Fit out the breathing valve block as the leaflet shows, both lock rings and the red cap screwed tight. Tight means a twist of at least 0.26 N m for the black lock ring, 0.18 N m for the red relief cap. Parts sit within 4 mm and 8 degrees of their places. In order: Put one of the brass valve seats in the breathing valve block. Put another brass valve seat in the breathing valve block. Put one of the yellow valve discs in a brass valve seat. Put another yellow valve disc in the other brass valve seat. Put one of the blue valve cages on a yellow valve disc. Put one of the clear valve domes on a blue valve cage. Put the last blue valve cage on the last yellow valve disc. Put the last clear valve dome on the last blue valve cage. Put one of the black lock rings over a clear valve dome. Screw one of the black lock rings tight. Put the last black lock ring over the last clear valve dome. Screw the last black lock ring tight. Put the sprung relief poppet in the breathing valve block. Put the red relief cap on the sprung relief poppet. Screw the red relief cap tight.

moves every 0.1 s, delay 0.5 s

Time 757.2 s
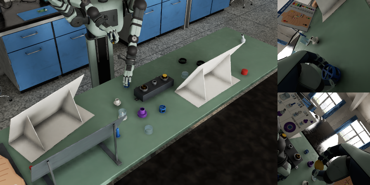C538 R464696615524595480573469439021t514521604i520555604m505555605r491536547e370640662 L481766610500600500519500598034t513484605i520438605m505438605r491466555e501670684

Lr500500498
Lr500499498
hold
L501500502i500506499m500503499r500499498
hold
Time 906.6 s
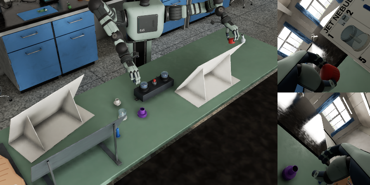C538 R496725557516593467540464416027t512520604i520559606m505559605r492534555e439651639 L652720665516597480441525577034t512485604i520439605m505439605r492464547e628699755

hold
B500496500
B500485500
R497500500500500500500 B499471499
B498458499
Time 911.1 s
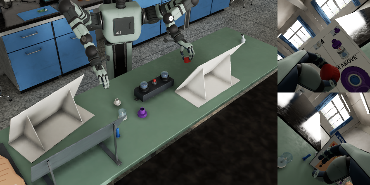C538 R456725548515593467540464416027t512520604i520559606m505559605r492534555e399651630 L572726615515593465425534557034t512485604i520439605m505439605r492464547e583662689

L462505487508487509500e451498486
L466506489511489511500e460501491
L466507489512491511500e463505491
L464509488511492512500e469513487
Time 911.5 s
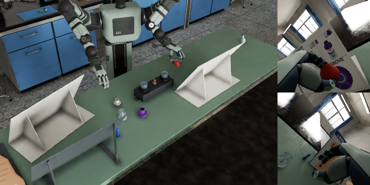C538 R456726548515593467540464416027t512520604i520559606m505559605r492534555e399651630 L556728608521593471414532539034t513485604i520439605m505439605r492464547e552647667

L467513489509493511500
L476518493506495507500
L487516497503498503500
L496508500
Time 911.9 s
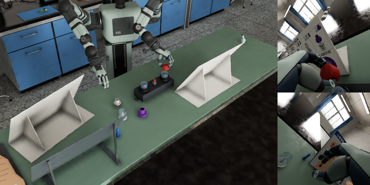C538 R455726548515593467540464416027t512520604i520559606m505559605r492534555e399651630 L539730602513598487404516524034t513485604i520439605m505439605r492464547e528645660

L500501502500500501500
hold
hold
hold
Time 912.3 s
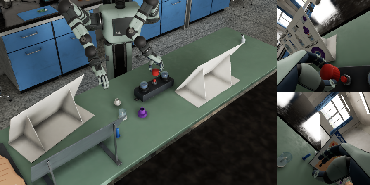C538 R455726548515593467540464416027t512520604i520559606m505559605r492534555e399651630 L525737598501600500401501516034t513485604i520439605m505439605r492464547e517651654

L501500501t500486498i500508498
L502500502
hold
L502499502
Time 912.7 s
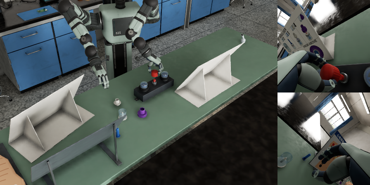C538 R455725548515593467540464416027t512520604i520559606m505559605r492534555e399651630 L525738598500600500401500516034t513485604i520439605m505439605r492464547e517653653

hold
hold
L501508502500500501500
L501516503499500502500
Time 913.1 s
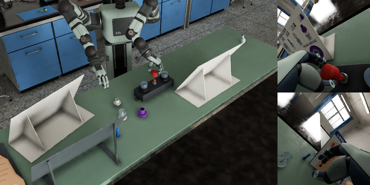C538 R455726548515593467540464416027t512520604i520559606m505559605r492534555e399651630 L525738598500600500401500516034t512486605i521440605m505439605r492464547e517653653

L501518502499500502500
L501516502500500502500t503485498
L501511502
L501508502
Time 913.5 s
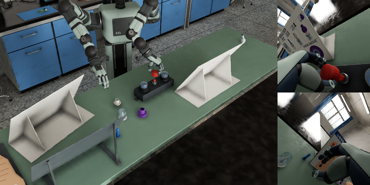C538 R455725548515593467540464416027t512520604i520559606m505559605r492534555e399651630 L525739598500600500401500516034t512486605i521440605m505439605r492464547e517653653

L501507501
L501508501
L501507501
L501506502
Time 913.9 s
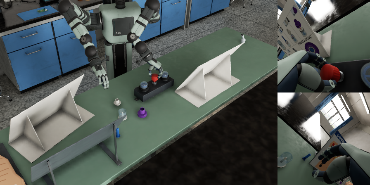C538 R455726548515593467540464416027t512520604i520559606m505559605r492534555e399651630 L525747599497600500401497516034t513486605i521439605m505439605r492464547e520656650

L500505502
L500505502
hold
L501502502t500485497i498507499
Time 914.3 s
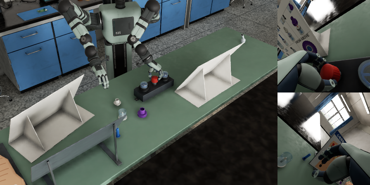C538 R455725548515593467540464416027t512520604i520559606m505559605r492534555e399651630 L525750599497600500401497516034t513485605i521439605m505439605r492464547e520658649

hold
hold
L501501501500505500500t500482496i499509498m500507498
L500500501500514500500t501475493i498512497m499510497
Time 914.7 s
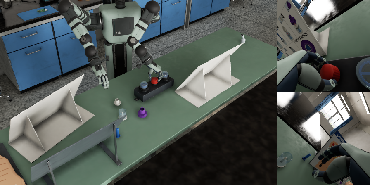C538 R455725548515593467540464416027t512520604i520559606m505559605r492534555e399651630 L525752599497600499401497516034t514486605i521439605m505440604r492464547e520659648

L500499501500530500500t501474493i498512497
L500499501499545500500t501473493i498514497m500512497
L501499501499551500500t501474493
L500499501500552500500t501475494m500511497
L500499501500552500500t501478495i498513497m500510497
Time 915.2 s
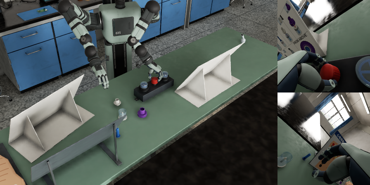C538 R455726548515593467540464416027t512520604i520559606m505559605r492534555e399651630 L525752598497600500402498522033t513486605i520440605m505440604r492464547e520659648

L500499502500553500500t500480495i498512497m500509497
L501499502500552500500t500483496i499511497e554509518
L501499502500552500500t500484497i499510498m500508498
L501499502499552500500
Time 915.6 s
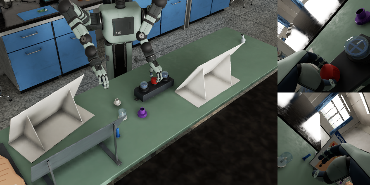C538 R455725548515593467540464416027t512520604i520559606m505559605r492534555e399651630 L525752598498600502437497578033t513485605i520439605m505440605r492464547e530651654

L501499502499553500500
L501499502500553500500
L501500502500552499500
L502500503500553499500t499486497m501509497
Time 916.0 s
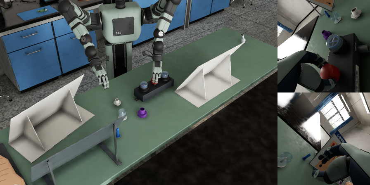C538 R456726548515593467540464416027t512520604i520559606m505559605r492534555e399651630 L525752598500600504521496598033t513485605i521439605m505440605r492464547e556652664

L502500503500553499500
L502500503501552499500
L502500503501552499500
L503500503500553499500t502486497
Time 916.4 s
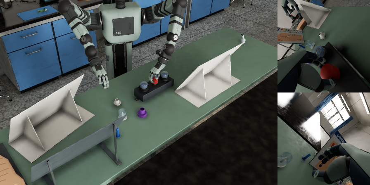C538 R455725548515593467540464416027t512520604i520559606m505559605r492534555e399651630 L525752598501600503579497561033t513484605i520438606m504439606r492464547e561657664

L503500503500552499500
L503501502500552499500
L503501502500549499500t504484497
L503500502500530499500t504483496i498511497m500510497
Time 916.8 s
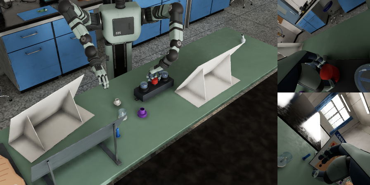C538 R455726548515593467540464416027t512520604i520559606m505559605r492534555e399651630 L524752598503600500599497485033t511484605i521439606m505439605r492464547e555664654

L503500502500511499500t504482496
Lt503481496i498511497m500510497
Lt503479495i498512497m500510497
L501500502500500500500t503477494m500511496
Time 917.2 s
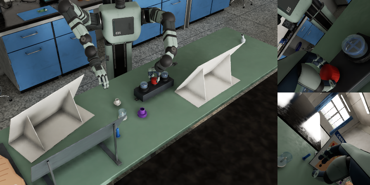C538 R455725548515593467540464416027t512520604i520559606m505559605r492534555e399651630 L524752598502600498559497419033t511485605i520439605m505439605r492464547e543675645

hold
Lm500511497
hold
L500499502500500500500
